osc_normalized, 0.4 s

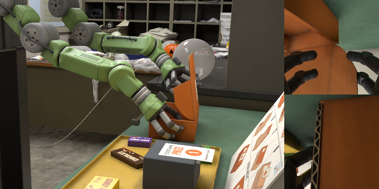R 721 -190 23, 75 4 -66, -5 100 0, 5, tips 18 -7 129, 18 14 130, -18 16 129, -18 -6 129. L 710 27 111, 75 -33 -57, 41 91 0, 47, tips 19 31 131, 18 -32 131, -18 -32 130, -18 33 131. Base. Camera 935 -1198 369, -31 93 -22, 95 32 3

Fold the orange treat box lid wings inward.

[-0.002, 0.001, 0.002, 0.000, 0.000, 0.000, 1.00, 0.000, 0.000, 0.000, 0.000, 0.000, 0.000, 0.000, 0.000, 0.000, 0.000, 0.000, 0.000, -0.105, -0.262, -0.009, -0.003, -0.005, 0.265, 0.25, 0.000, 0.000, 0.000, 0.000, 0.000, 0.000, 0.000, 0.000, 0.000, 0.000, -0.006, 0.001, 0.000, 0.000, 0.000]
